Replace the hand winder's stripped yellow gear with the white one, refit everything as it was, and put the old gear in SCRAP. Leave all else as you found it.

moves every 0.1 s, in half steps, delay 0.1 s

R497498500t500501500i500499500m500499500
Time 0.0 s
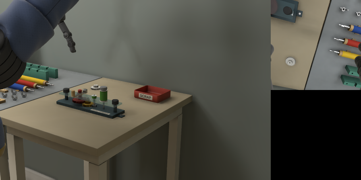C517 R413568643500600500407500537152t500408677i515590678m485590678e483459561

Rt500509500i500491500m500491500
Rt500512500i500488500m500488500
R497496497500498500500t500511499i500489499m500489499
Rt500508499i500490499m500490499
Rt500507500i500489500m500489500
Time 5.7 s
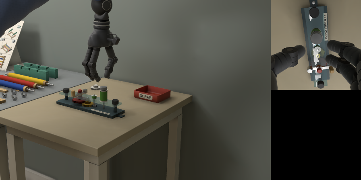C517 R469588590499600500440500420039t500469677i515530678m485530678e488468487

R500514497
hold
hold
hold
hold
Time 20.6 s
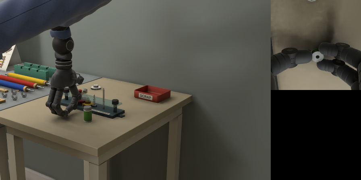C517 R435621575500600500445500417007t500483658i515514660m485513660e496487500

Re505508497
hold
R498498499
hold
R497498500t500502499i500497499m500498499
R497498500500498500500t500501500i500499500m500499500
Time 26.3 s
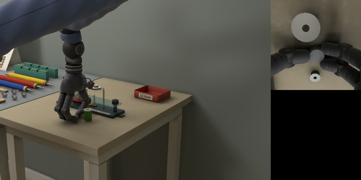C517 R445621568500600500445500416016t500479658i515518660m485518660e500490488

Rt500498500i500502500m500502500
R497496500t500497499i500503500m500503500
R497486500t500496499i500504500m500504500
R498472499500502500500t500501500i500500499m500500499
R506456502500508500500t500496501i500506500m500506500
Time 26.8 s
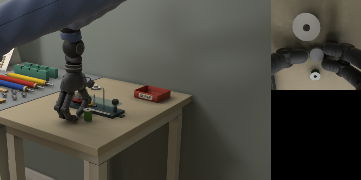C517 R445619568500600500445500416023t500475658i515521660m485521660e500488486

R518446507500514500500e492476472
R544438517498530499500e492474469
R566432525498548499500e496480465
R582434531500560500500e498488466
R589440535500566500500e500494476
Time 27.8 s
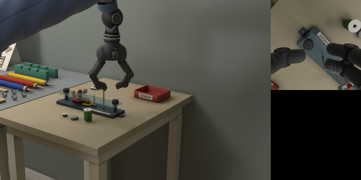C517 R480596581499600500401499487032t500472658i515527660m485527660e498483477

R509536505500510497500
R499538502
R497530500
R497516500
Re501502498
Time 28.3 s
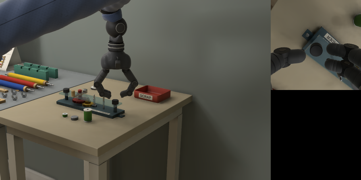C517 R482604581500600499400500492032t500472658i515527660m485527660e500488479

hold
hold
R497506500
R497518500
R497524500500498500500
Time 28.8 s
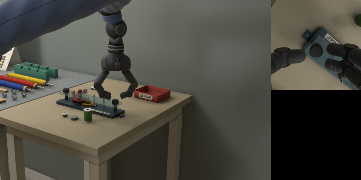C517 R482606582500600500400500491032t500472658i515527660m485527660e501488480

R497522500
R497512500
Rt500506500i500496500m500496500
Rt500508500i500492500m500492500
Rt500505498i500496498m500496498
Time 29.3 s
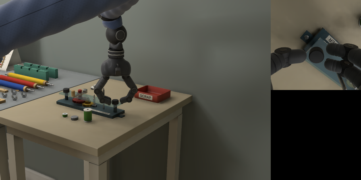C517 R482610582500600500400500491025t500476658i515523660m485524660e501490481

R497498500500502500500t500501500i500497500m500497500
Rt500497500i500495500m500495500
R497496500i500496501m500496501
Ri500495500m500495500
Rt500507498i500496498m500496498
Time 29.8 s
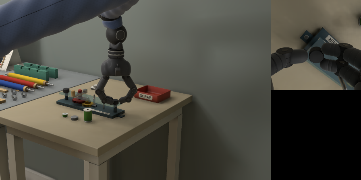C517 R482610582500600500400500491020t500475658i515518660m485518660e501490481

Rt500514494i500492495m500492495
Rt500518491i500488493m500488493
R497496500501482498500t500515492
R497496500501448498500t500515493i500487494m500487494e496492502
R497496500500422500500t500513494i500488494m500488494
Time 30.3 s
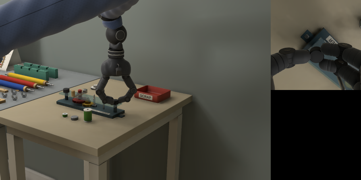C517 R482610582500600500403500474014t500480657i515517660m485517660e501489481

R497496500500408500500t500510496i500490496m500491496e492484503
R497498500501402498500t500510495i500490495m500491495
R497498500501402498500t500511495i500489495m500490495e492484503
R497498500501402498500
R497498500501400498500t500510495i500490495m500491495e490482505
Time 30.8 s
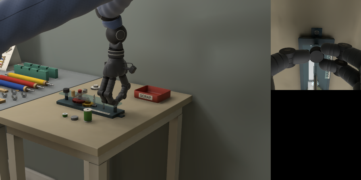C517 R482610582500600500459500409014t500480658i515517660m485517660e498484482

R497498500501400498500
R497498500500402500500
R496498499500406500500e504508498
R496498499503410500500t500509496e519534487
R497498500503434500500t500505498i500495498m500496498e525546487
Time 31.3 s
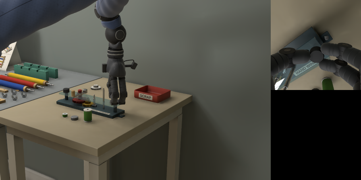C517 R481610582500600500545500411014t500480658i515517660m485516660e498484482

R497498500500472500500t500501500i500499500m500499500
R497498500500516500500t500499500i500501500m500501500
R497498500500558500500t500497500i500503500m500503500
R498498499500584500500t500496500i500504500m500504500
R498498499500594500500t500493500i500509500m500509500e511524496
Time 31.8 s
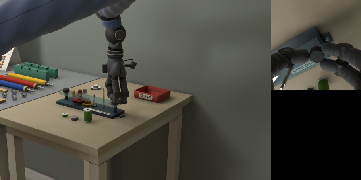C517 R481610582500600500523500403020t500476658i515520660m485519660e501489481

R499496502500598500500
R497496500500598500500t500498500i500505500m500505500e510520498
R498498499500596500500
R497498500500592500500
R494498498500576500500e504516501
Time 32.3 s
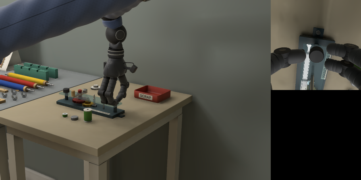C517 R482610582500600500439500421032t500472658i515527660m485526660e503494480

R488498495498540499500
R481496494
R476496500500500500500
R473498503
R469498499
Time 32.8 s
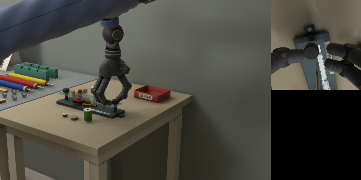C517 R478610582500600500425500433035t500469659i515527660m485526660e503494481

R468498494
R469498487t500505499
R475498492t500506499
R484498512t500507498
R509498523
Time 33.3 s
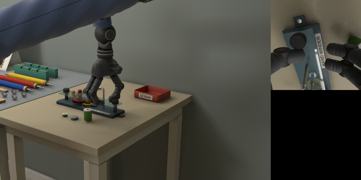C517 R472610582500600500426500433031t500473659i515527660m485526660e503494483

R553498515t500500499e502504494
R575498480t500498501e510506458
R549496434e514510422
R510496418
R475496452t500499500
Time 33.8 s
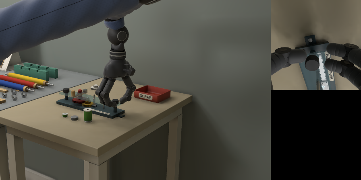C517 R483610573500600500426500433031t500473659i515527660m485527660e504495471

R467496495
R484498521
R503498527
R504498530
R497496531t500497501
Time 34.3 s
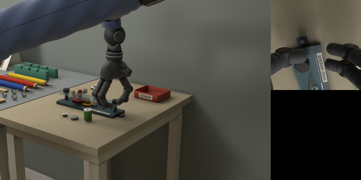C517 R481610575500600500425500434031t500473658i515527660m485527660e504495473

R488496532
R478498531
R473500522t500502500e495496527
R471498512t500503500
R470496501t500504500
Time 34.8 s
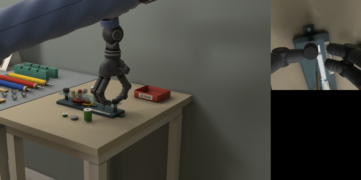C517 R477610582500600500426500433035t500469660i515527660m485527660e503494481

R471498494t500505499
R471500488t500506498
R475500492
R484498512t500506498
R509498523t500504498
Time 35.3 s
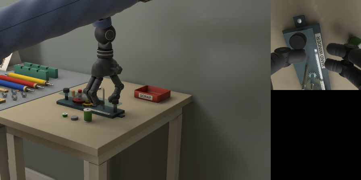C517 R472610582500600500426500433030t500474659i515527660m485527660e503494483

R553498515t500499500
R575498480e510508458
R549496434t500497501
R510494418
R477496451
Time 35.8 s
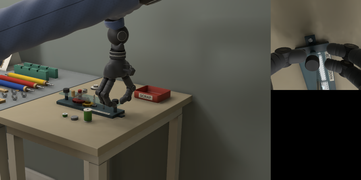C517 R483610573500600500426500433031t500473659i515527660m485527660e505496471

R468496494
R484498521
R502498523
hold
R496498507t500497501
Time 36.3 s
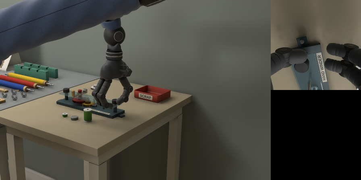C517 R481610574500600500425500434030t500474658i515527660m485527660e504496472

hold
hold
R497498516
R496498526t500499501
R489498531e495494530
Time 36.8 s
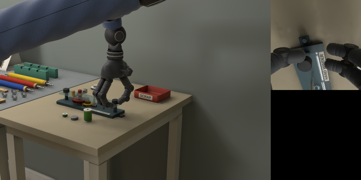C517 R482610576500600500425500434034t500470659i515527660m485527660e504496475

R482498530
R476498522
R473500513t500503500
R472500505t500504499
R470498498t500505499
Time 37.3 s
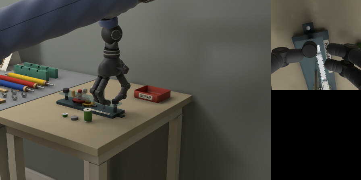C517 R477610582500600500426500433036t500468660i515527660m485527660e503494481

R469498489t500506498
R474498488
R482498506t500506498
R497498524t500504498
R540498518t500501500e500504503
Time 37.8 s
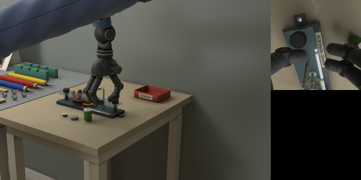C517 R472610583500600500426500433029t500475658i515527660m485527660e503494484

R575498493t500498501e506504468
R561496447t500497501
R520496416
R483496437
R468496482
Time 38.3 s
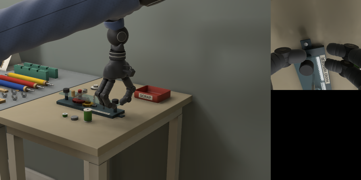C517 R482610571500600501426500433032t500472659i515527660m485527660e505496469

R478498516
R499498526
R506498529
R501496533
R491496532
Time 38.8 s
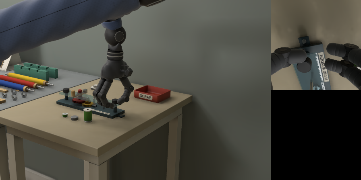C517 R482610576500600500425500434033t500471659i515527660m485527660e504495474

R479498530e494494532
R475498523t500502499
R471498515t500503499
R470498504t500504499
R471498496
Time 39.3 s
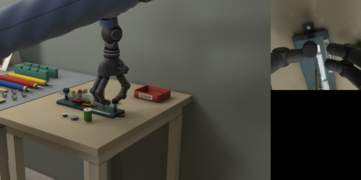C517 R476610582500600500426500433035t500469660i515527660m485527660e503494481

R472498489t500505499
R474500488t500506498
R480498504
R496498523t500505498
R540498518t500501500
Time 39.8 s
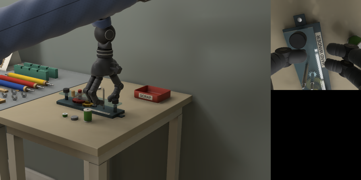C517 R472610583500600500426500433029t500474658i515527660m485527660e502494484

R576498495t500498501e508506470
R561498447
R520496416
R483496437t500499500
R468496482
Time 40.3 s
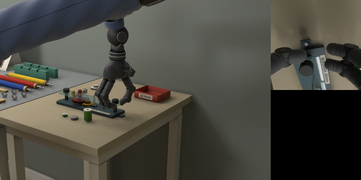C517 R482610571500600501426500433031t500473659i515527660m485527660e505496469

R478498516
R499498526
R505498528
R501496530
R491496532t500498501e494494532
